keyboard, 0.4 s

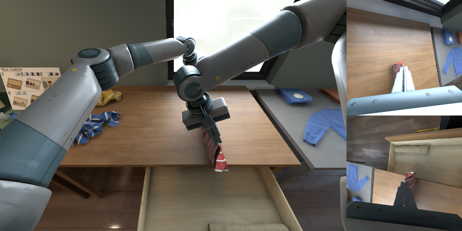R 160 400 271, 47 88 -3, -88 47 0, 3. L 163 402 619, 45 87 20, 89 -46 0, 3. Base. Head 0 45. Camera 1432, 0 71 70, 100 0 0

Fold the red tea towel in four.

R> a49 f50 i1 z3 L> a48 f50 w1 k2 e1 x1
